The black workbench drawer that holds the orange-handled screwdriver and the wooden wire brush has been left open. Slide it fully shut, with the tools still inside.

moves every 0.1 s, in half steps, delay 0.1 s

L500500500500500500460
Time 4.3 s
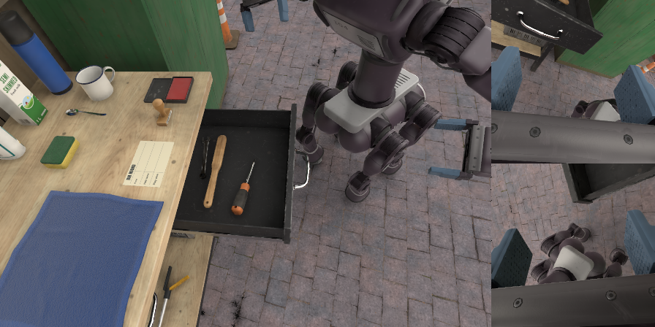C556 R501619437512576436411536527094e477567549 L588642342408518534525460588094e688671378

L496504502498502499460
L489512504496502499460
L474528506491504498500
L458546512486506498500
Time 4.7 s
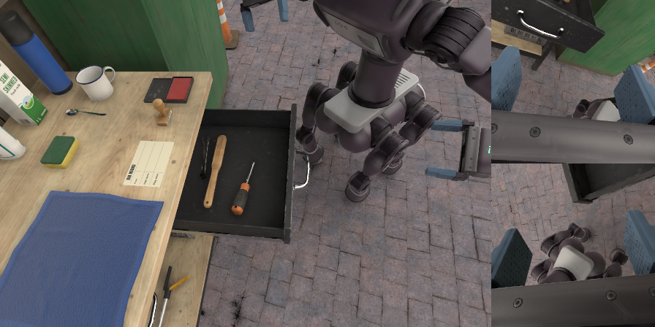C556 R501619437512576436411536527094e477567549 L586644343408519535525462589087e688671378

L443560517481508494460
L433568519477508490460
L428570522476506488460
L425570525476502485463
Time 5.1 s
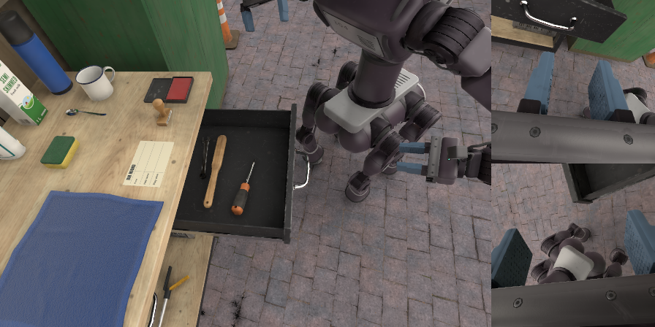C556 R501619437512576436411536527094e477567549 L573657346412529537529474592030e683673372

L425568525476500482500
L424564524476498479500
L425560525478496476500
L425556528478494473500e441472415
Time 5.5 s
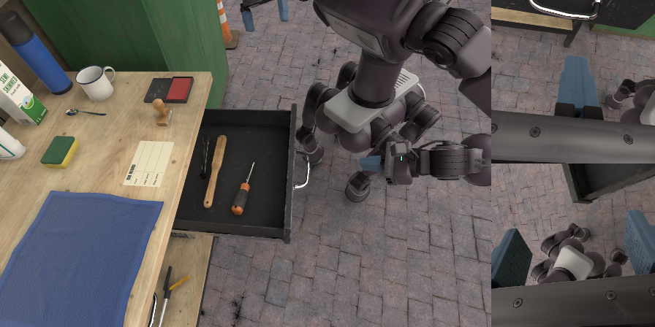C556 R501619437512576436411536527094e477567549 L556672352417547530527486595000e677669360

L428554528478492473500e421488421
L431552525480490472500e406506429
L441544523484490473500e407518443
L453534518487492478500
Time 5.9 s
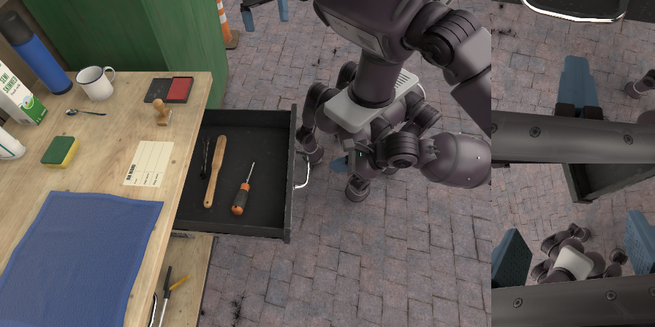C556 R501619437512576436411536527094e477567549 L540683358428567517520496598000e661667343

L470522511490494484500
L482514506494496489500
L490508505498498493500
hold
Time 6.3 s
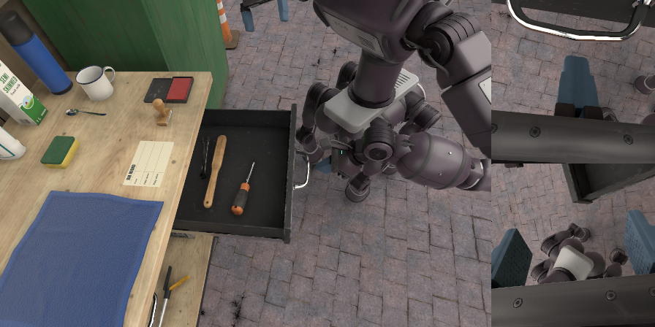C556 R501619437512576436411536527094e477567549 L534688361435575510515500599000e647671337

L500500500
hold
hold
L492500501
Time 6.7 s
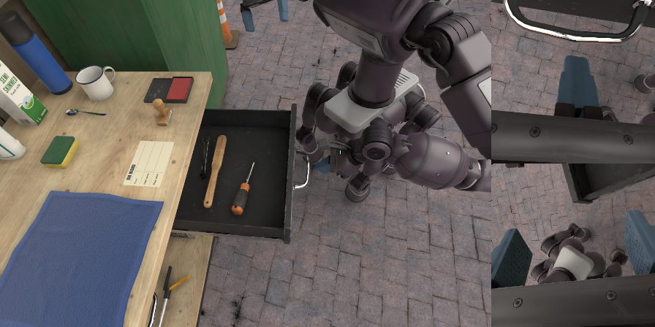C556 R501619437512576436411536527094e476567549 L534688361435576510515500599000e646671337

L480500501
L470500504
L465500504
L458500506500500503500
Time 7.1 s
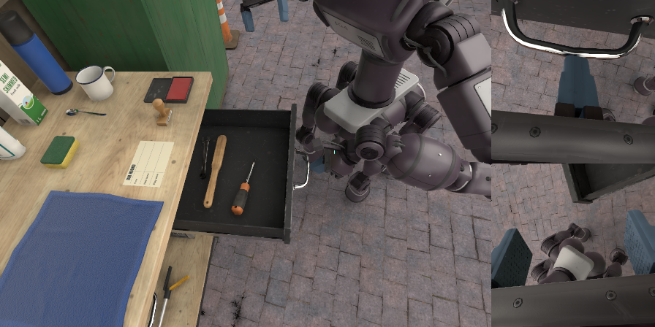C556 R501619437512576436411536527094e477567549 L529688361435576510515500599000e641673336

L451500505
L435502507500500503500
L421504509502498504500
L410506509500498506500
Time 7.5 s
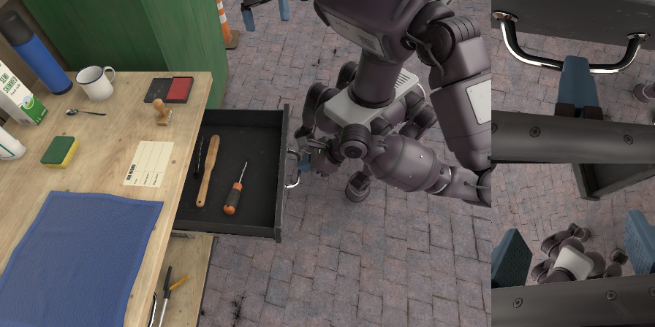C556 R501619437512576436411536527094e477567549 L518688363434575510515500599000e630678335

L401506510500498506500
L394506509502498507500
L391506509502500507500
L394506509500500506500
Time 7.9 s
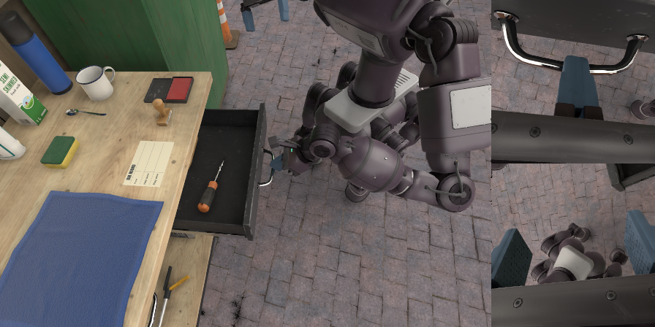C556 R501619437512576436411536527094e477567549 L498688366431572510514500599000e610684337

L396506508500498506500
L396506508500498506500
L394506506500498506500
L394506506499498507500
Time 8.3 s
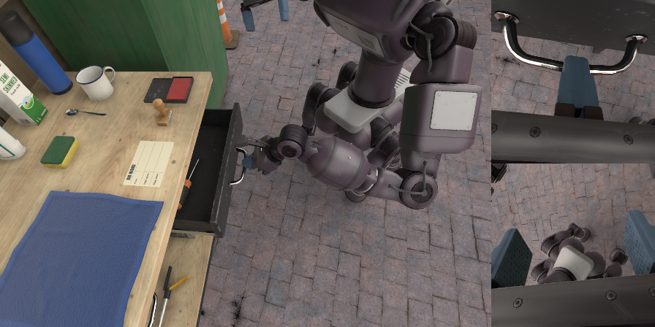C556 R501619437512576436411536527094e477567549 L477688369429569511514499599000e591686342

L394506506499498507500
L400506506500498506500
L410506504502498504500
L421506503500498503500
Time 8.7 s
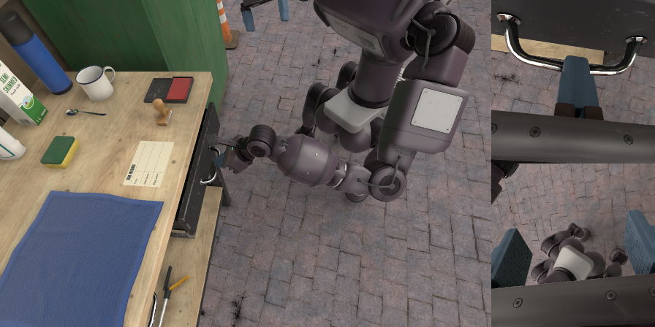C556 R501619437512576436411536527094e477567549 L456688371426567511514500599000e573685348

L433506501499498504500
L445506500499498504500
L454506498500498503500
L463506497
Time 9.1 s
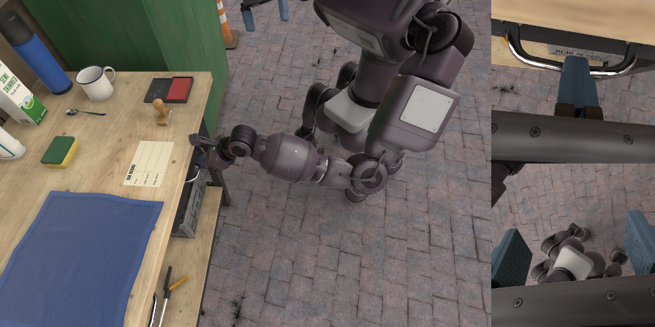C556 R501619437512576436411536527094e477567549 L444688373425565510513500599000e562682353

L470508498
L479508497
L483508496
L488508495
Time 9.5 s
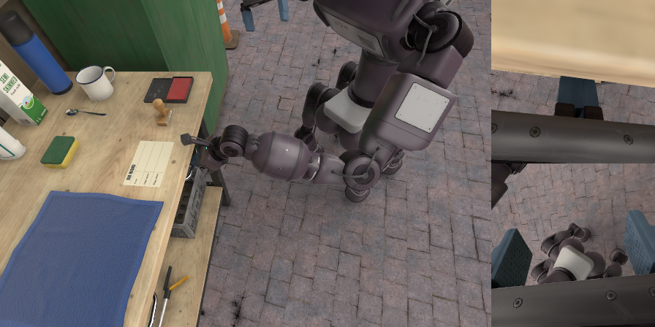C556 R501619437512576436411536527094e477567549 L439688374424565510513500599000e557680355

L490508496499498502500
hold
hold
L500508494500498500540
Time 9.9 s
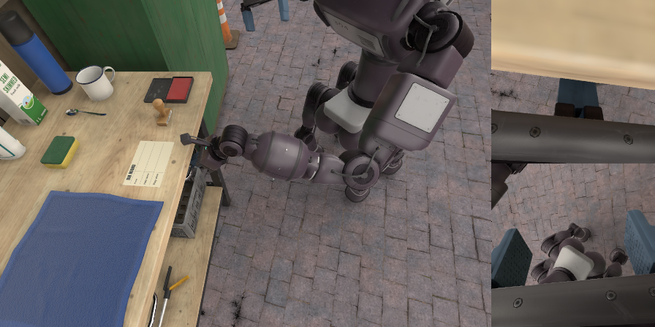C556 R501619437512576436411536527094e476567549 L439688374424565510513500599000e557680355

L511508494500498500540
L535506490500500497540
L555496492498500496540
L570488492500500494540
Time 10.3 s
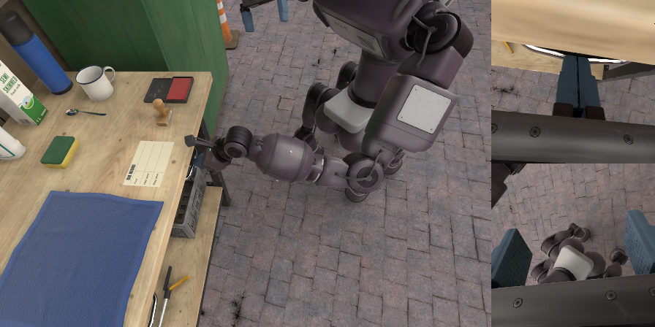C556 R501619437512576436411536527094e476567549 L444688372425566510513500599007e560682353

L579486491501500493540
L580480490501500493540
L576474492498500493540
L563474494500500494536
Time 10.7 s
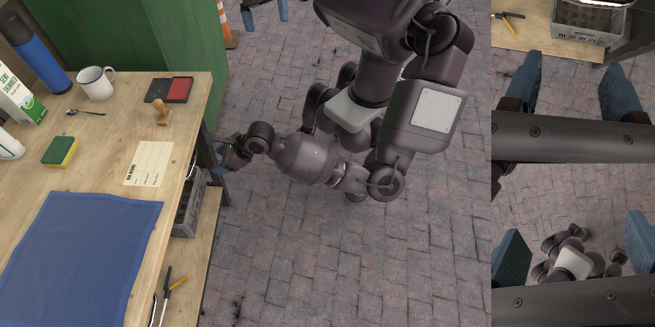C556 R501619437512576436411536526094e476567549 L460684370428569509512500599065e571683347

L548478494501500496500
L531484495
L518490497
L508496499
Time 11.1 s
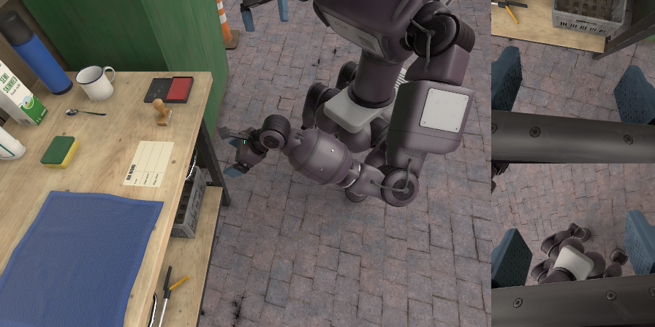C556 R501619437512576436411536526094e476567549 L470679369430571509512500599094e578682342

hold
hold
L500500500
hold
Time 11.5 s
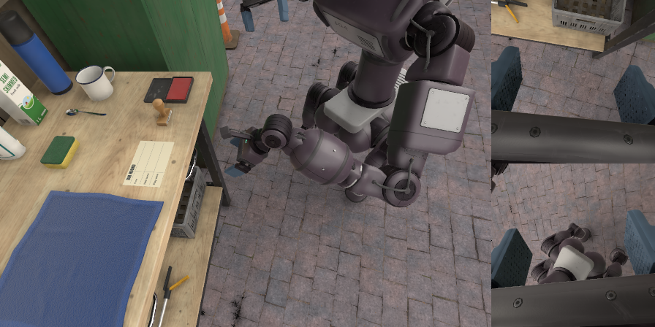C556 R501619437512576436411536527094e476567549 L470679369430571509512500599094e579682342

hold
hold
hold
hold
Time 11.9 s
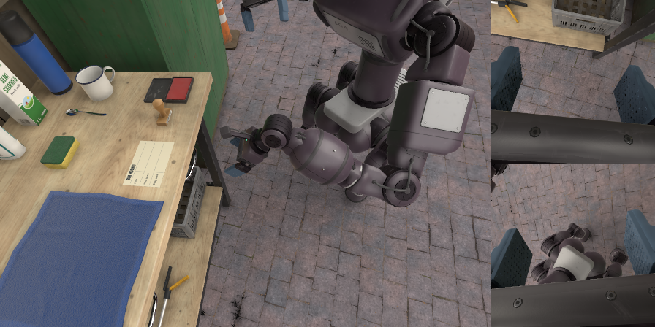C556 R501619437512576436411536527094e476567549 L470679369430571509512500599094e579682342

done
